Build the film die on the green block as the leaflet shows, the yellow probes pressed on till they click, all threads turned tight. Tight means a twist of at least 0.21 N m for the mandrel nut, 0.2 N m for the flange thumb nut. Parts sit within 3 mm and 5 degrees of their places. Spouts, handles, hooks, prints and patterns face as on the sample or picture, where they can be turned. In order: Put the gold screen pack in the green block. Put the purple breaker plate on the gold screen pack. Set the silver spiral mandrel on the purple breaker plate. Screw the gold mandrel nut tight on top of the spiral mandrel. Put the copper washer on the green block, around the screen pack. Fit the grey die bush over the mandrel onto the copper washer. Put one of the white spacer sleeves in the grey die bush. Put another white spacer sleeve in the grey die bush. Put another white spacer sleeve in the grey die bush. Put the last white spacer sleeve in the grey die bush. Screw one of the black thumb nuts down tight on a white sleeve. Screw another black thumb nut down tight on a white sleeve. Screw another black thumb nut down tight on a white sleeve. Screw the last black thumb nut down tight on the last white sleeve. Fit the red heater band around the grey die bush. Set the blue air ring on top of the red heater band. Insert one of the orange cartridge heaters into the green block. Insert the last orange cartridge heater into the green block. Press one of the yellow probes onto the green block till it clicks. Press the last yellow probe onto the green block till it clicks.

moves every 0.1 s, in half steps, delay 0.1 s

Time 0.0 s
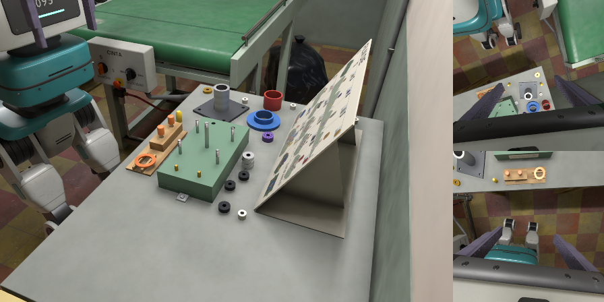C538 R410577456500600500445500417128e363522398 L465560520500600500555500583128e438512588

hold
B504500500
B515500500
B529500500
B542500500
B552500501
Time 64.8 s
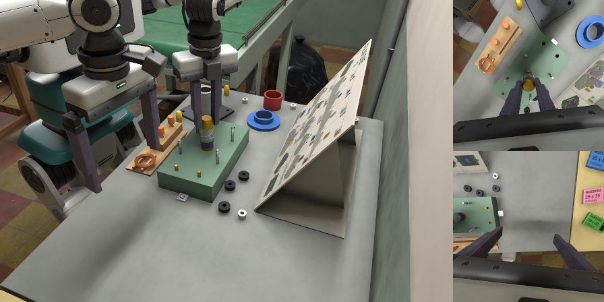C538 R457601369500600500445500417128e385547349 L489616425500600500597500525031e513554496

L502500501500540500500
hold
hold
L500500500500500500510
L500500500500500500509
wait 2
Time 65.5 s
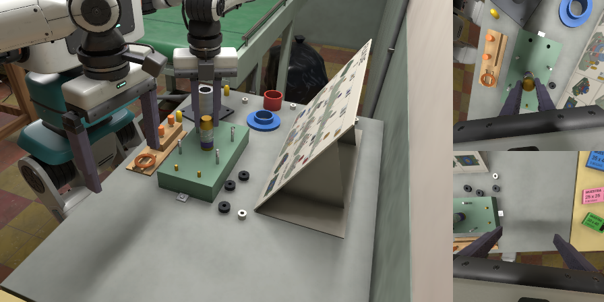C538 R457601369500600500445500417128e385547349 L489616425500600500600500507032e513554496

hold
hold
L500500500500492500500
L500500500500458500500e500490504
L500500500500420500500
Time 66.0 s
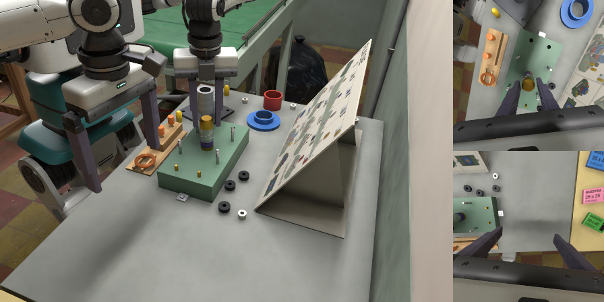C538 R457601369500600500445500417128e385547349 L489616425500600500596500528040e513553496

L500500500500402500500
L500500500500400500500
L500500500500400500500e497482505
L500500500500400500500
L500500500500400500500
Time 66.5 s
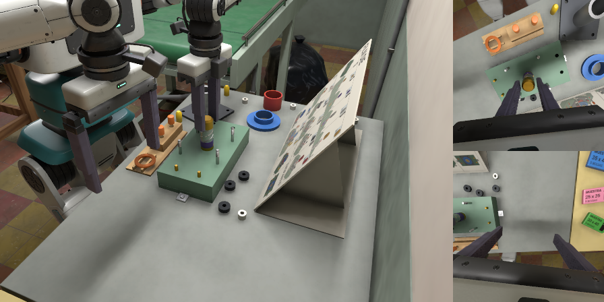C538 R457601369500600500445500417128e385547349 L490616425500600500542500591040e512550496

L500500500500398500500
L500500500500398500500
L500498500498400499500
L500500500498400499500e495480504
L499500502500400500500
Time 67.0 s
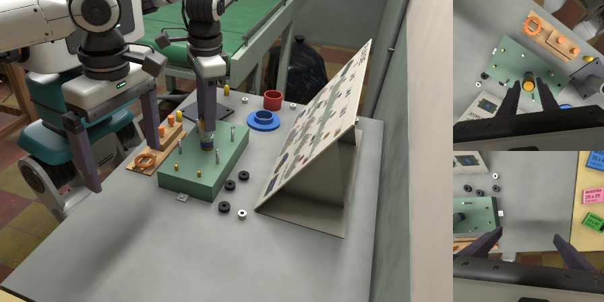C538 R457601369500600500445500417128e385547349 L490616425501600500451500587040e511546497

L498500499499400502500
L500500500499400502500
L500500500500400500500e492478502
L500500500500398500500
L500498500500398500500
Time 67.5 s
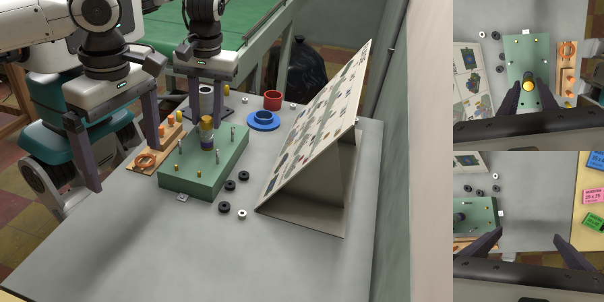C538 R457601369500600500445500417128e385547349 L489616425500600500401500511040e509541497

L500500500500406500500
L500500500500442500500
L500500500500480500500
L500500500
hold
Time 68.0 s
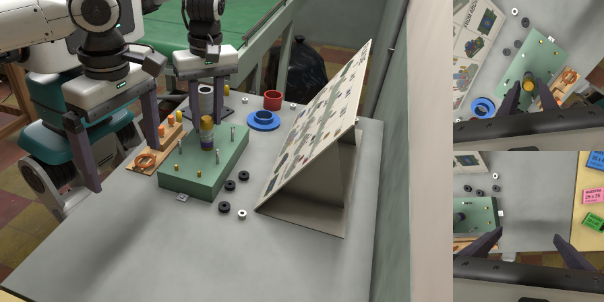C538 R457601369500600500445500417128e385547349 L489616425500600500406500467040e508539497

L500500500500500500460
hold
hold
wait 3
L500500500500508500500
L500500500500542500500
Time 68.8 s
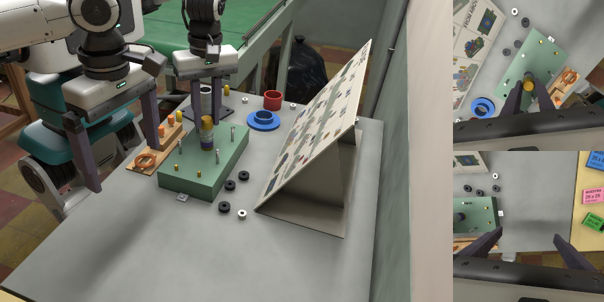C538 R457601369500600500445500417128e385547349 L489616425500600500404500473031e508539497

L500500500500576500500e504510500
L500500500500594500500
L500500500500598500500
L500500500500598500500
L500500500500596500500
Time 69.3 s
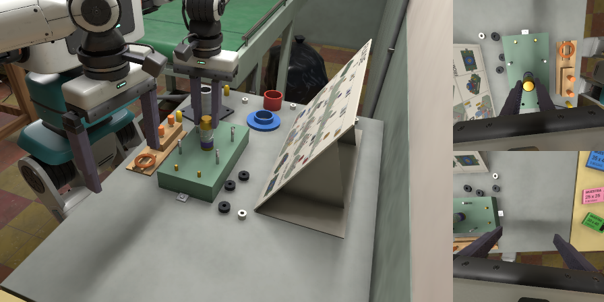C538 R457601369500600500445500417128e385547349 L489616425500600500413500549031e510543497

L500500500500596500500
L500500500500598500500e504510500
L500500500500598500500
L500500500500598500500
L500500500500596500500
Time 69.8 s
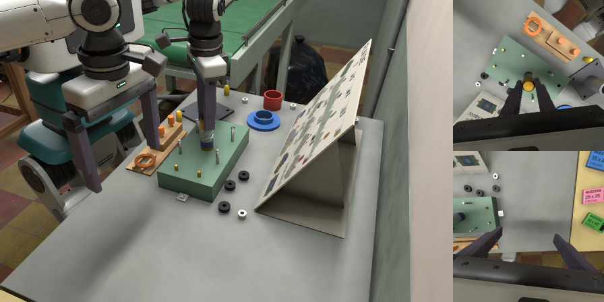C538 R457601369500600500445500417128e385547349 L489616425500600500485500599031e512547497

L500500500500596500500
L500500500500598500500
L500500500500596500500
L499500502500582500500e502506501
L499500502500566500500
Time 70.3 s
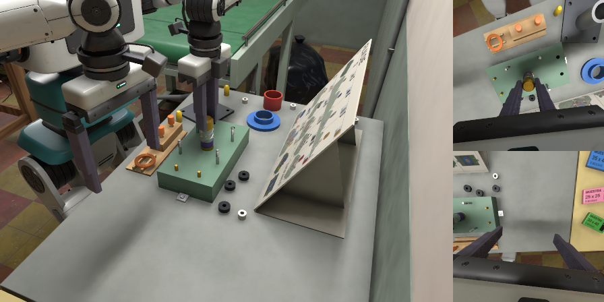C538 R457601369500600500445500417128e385547349 L489616425500600500565500576031e513551496

L499500502500560500500
L502500501500558500500
L500500500500538500500
hold
L500500500500506500500
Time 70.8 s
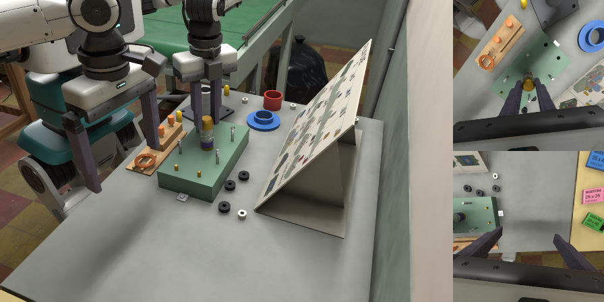C538 R457601369500600500445500417128e385547349 L489616425500600500588500548031e513553496

hold
hold
R501500487500504500500 L500500500500502500534
R502500471500510500500 L500496500
R501500456500516500500 L500476500
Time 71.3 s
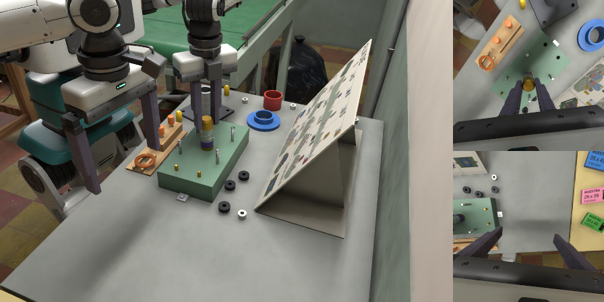C538 R457601366500600500442500419128e385547349 L489616425500600500588500547031e513553496

R502500452500518500500 L499452502500500500500
R502498459500516500500 L493440500500490500500
R500500469500510500500 L487456499500480500500
R501502484 L482474498500472500500
R500500496498502499500 L479488499500466500500
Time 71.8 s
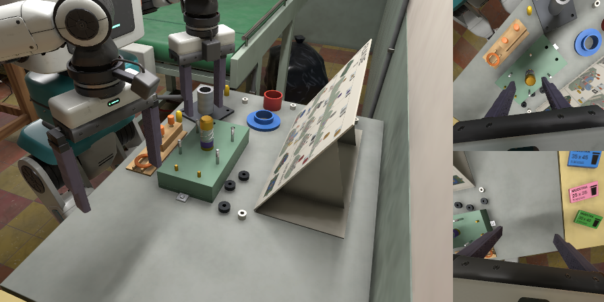C538 R457601357500600501433500426128e384548349 L487605425500600500581500558065e511547496

L478498498500462500500e492484495
L478504498500462500500
L478508498500462500500
R500500500 L478512498500462500500
L479512499500464500500
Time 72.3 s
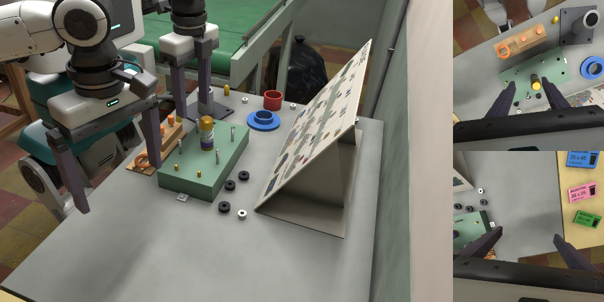C538 R457601357500600500433500426128e384548349 L481606424501600500556500583065e509544494

L479514499499464502500
L478514498499462502500
L478514498500462500500
L478512498500462500500
L478512498500462500500
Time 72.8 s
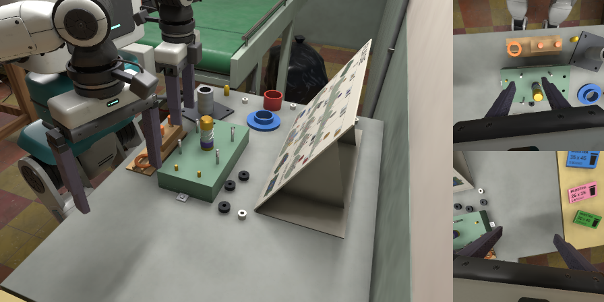C538 R457601357500600500433500426128e384548349 L474610424500600500520500598065e508543492

L478514498500464500500
L478514498499464502500e493490493
L478514501499462502500
L479512499500462500500
L478512498502464501500
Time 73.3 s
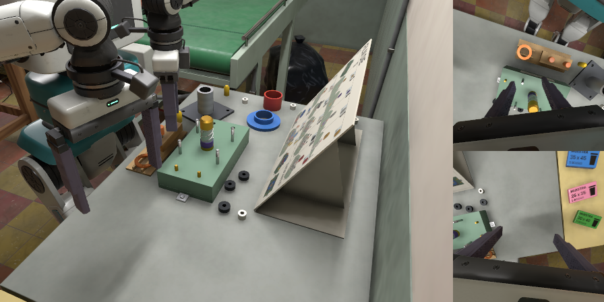C538 R457601357500600500433500426128e384548349 L469613423500600500488500599065e506541489

L478512498500464500500
L478514498500462500500
L478514498500462500500
L478514498500462500500
L478514498499464502500
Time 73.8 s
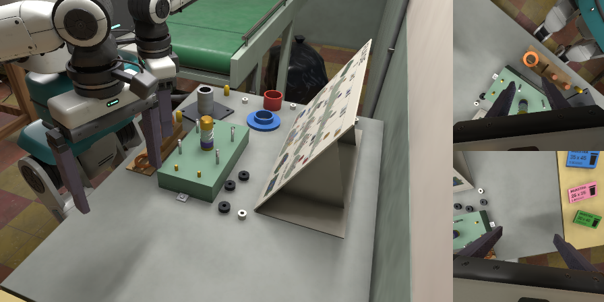C538 R457601357500600500433500426128e384548349 L463617423500600500454500589065e503540485

L478514498499464502500
L479514499500462500500
L478518498500462500500
L478520498500464500500
L478524498500464500500e485492486
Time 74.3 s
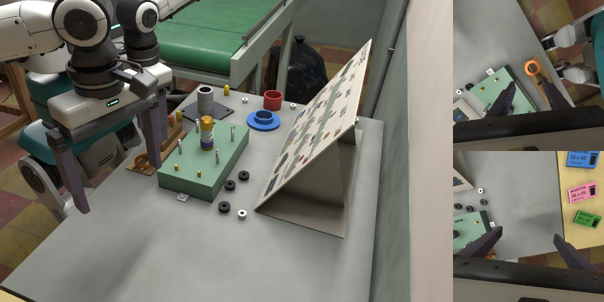C538 R457601357500600500433500426128e384548349 L456622422500600500424500565065e500539482

L479530499500462500500
L479538499500462500500
L479546499500466500500
L484552499499476502500
L491550499499486502500
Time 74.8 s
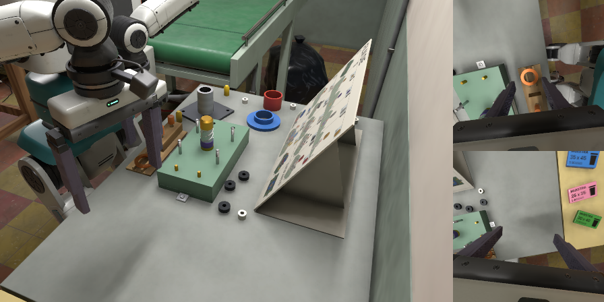C538 R457601357500600500433500426128e384548349 L452633422500600500409500541065e497541477

L497530501
hold
hold
hold
L501510498
L501520498
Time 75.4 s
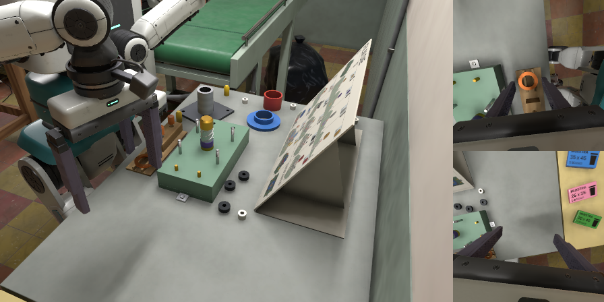C538 R457601357500600500433500426128e384548349 L451637422500600500408500539065e497543476

L499522497
L501516498
L500508500
hold
L500500500
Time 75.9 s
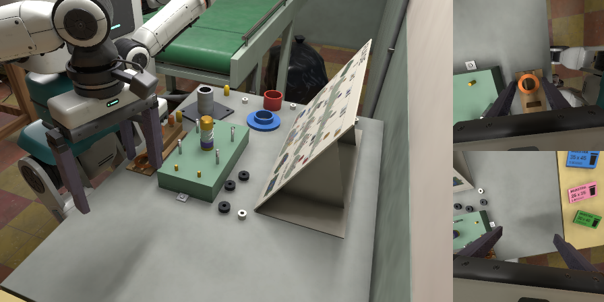C538 R457601357500600500433500426128e384548349 L451641422500600500408500539065e497545474

hold
L500500500500500500480
hold
hold
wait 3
L500496500
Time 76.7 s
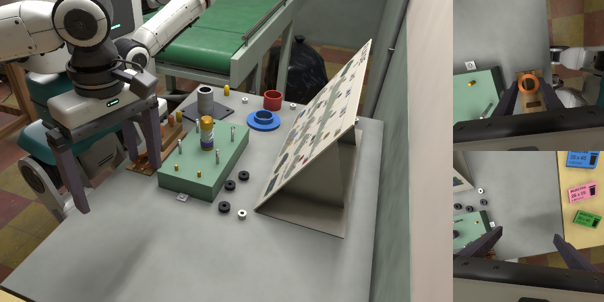C538 R457601357500600500433500426128e384548349 L451641422500600500408500539051e497545474

L502476501500500500494
L504452500
L509426501
L516408501
L534404502
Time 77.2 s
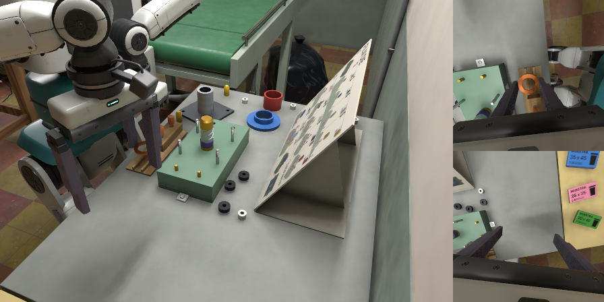C538 R457601357501600500433500426128e384548349 L454623422500600500408500539051e498538479

L549410505
L567424506
L581440506e518482547
L593456506
L597468506
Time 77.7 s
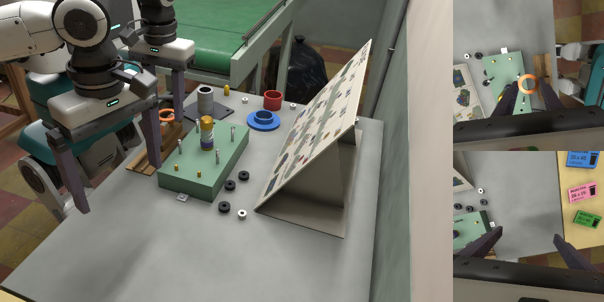C538 R457601357501600500433500426128e384549349 L472607423499600500408499539051e503533492

L592486508
L577502508
L549520505
L522532502
L507524500
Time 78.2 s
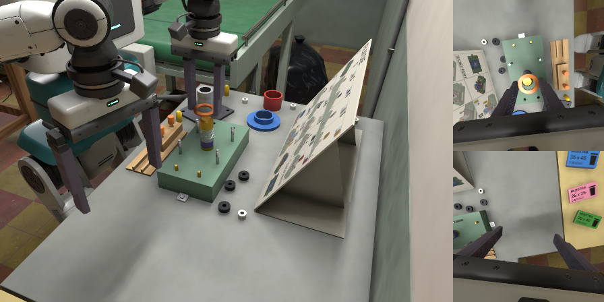C538 R457601357501600500433500426128e384548349 L489609425499600500408499539051e508537498

L501508498
hold
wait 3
L497500501
hold
hold
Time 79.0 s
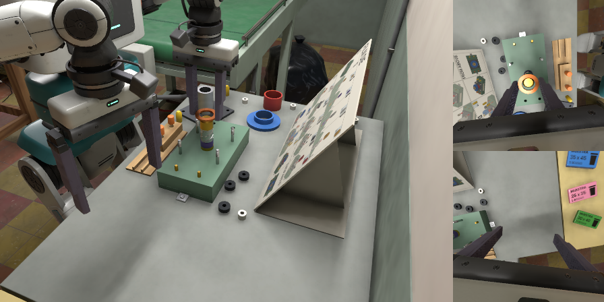C538 R457601357500600500433500426128e384548349 L489610425500600500408500539051e508537498

hold
L501502498
L501506498
L500508500
L500510500
L500516500
L500524500
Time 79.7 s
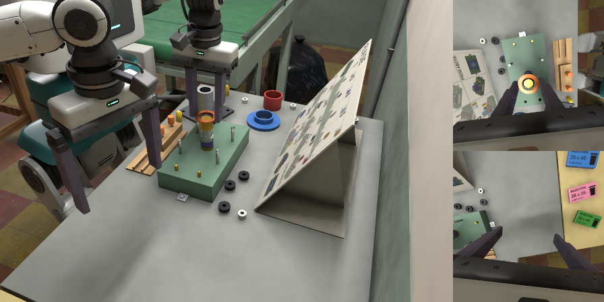C538 R457601357500600500433500426128e384548349 L489612425500600500408500539051e508539497

L500534500
L500544500
L500548500
L500548500
L500548500
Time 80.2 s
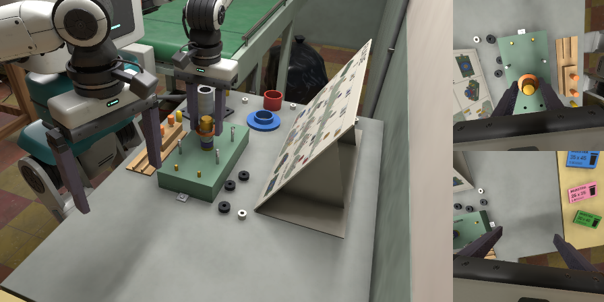C538 R457601357500600500433500426128e384548349 L489624425500600500408500539051e510544496

L500544500e501510494
L500534500e501510494
L500522500e502508497
Le501504498
hold
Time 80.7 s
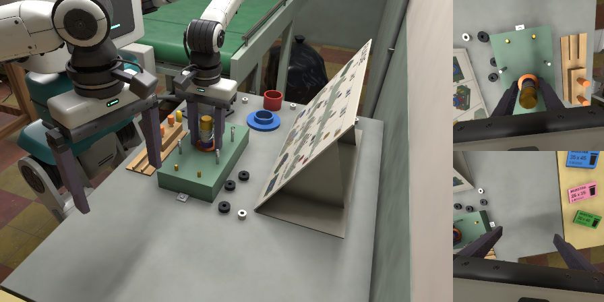C538 R457601357500600500433500426128e384548349 L489632425500600500408500539051e510547495

L500500500
hold
L500500500500500500511
hold
hold
hold
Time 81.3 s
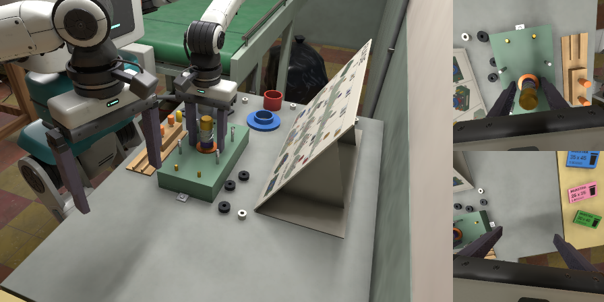C538 R457601357500600500433500426128e384548349 L489632425500600500408500539062e511547495

L500496500
L500478500
L502452501
L502424501
L500406500
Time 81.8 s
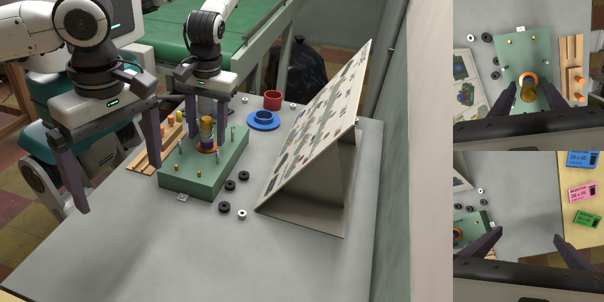C538 R457601357500600500433500426128e384548349 L489622425500600500408500539062e510542496

L499402506501496498500
L498412518503492499500
L499442539506484499500
L501474562506476499500
L501500578508470498500e505480557
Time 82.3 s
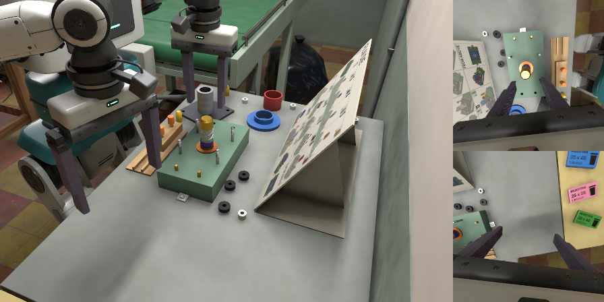C538 R457601357500600500433500426128e384548349 L489604435501600503403500525062e508533504

L500514587510466499500
L500520587510466499500
L499520589510466499500
L499520589510466499500
L497520588509466501500
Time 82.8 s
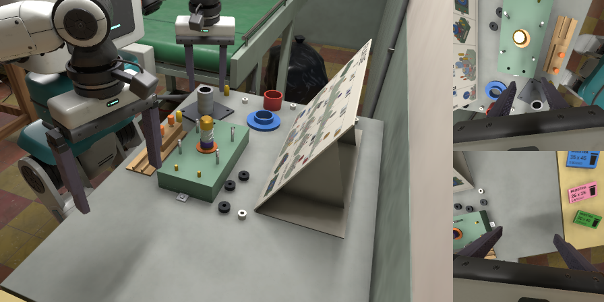C538 R457601357501600500433500426128e384548349 L489608457500599511400500496062e510532521

L497522588511464502500
L498522586511466502500e500508564
L498530583511468502500e499512566
L495540577508472503500e500522561
L495544553506482501500e503524540
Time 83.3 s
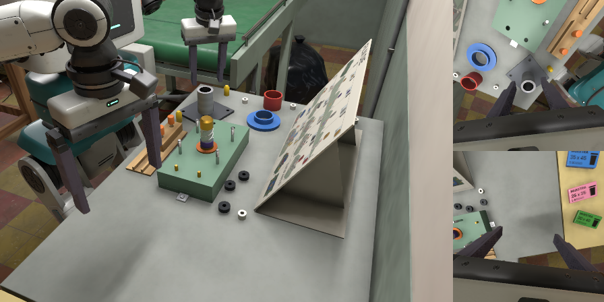C538 R457601357500600500433500426128e384549349 L488616480494598517406500466062e510536540

L498538527503492502500e505518515
L499522509
L499508502
hold
hold
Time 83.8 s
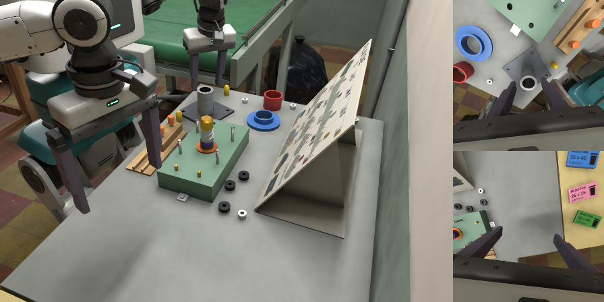C538 R457601357500600500433500426128e384548349 L487622483492598518407500463062e511539542

L500518504
L497538508
L496550510
L496550510
L497542508
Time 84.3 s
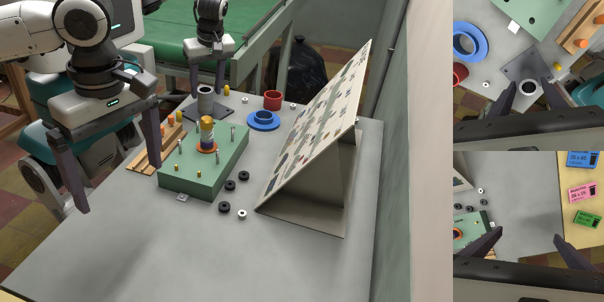C538 R457601357500600500433500426128e384548349 L487631485492598519407500463062e513543541

L499530506
L498516503
hold
hold
hold
L500498500501500498460
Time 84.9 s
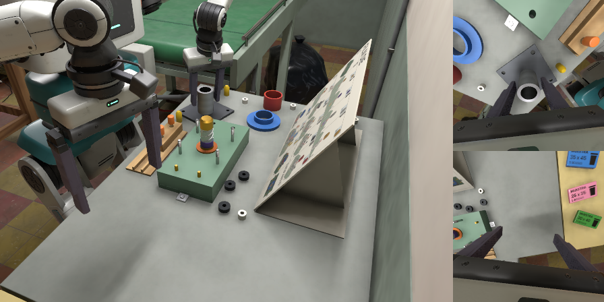C538 R457601357500600500433500426128e384548349 L486635486492598518407500463062e514545541

L500500500501500498460
L500500500500500500460
L500500500
L500500500500500500460
L500500500500500500490
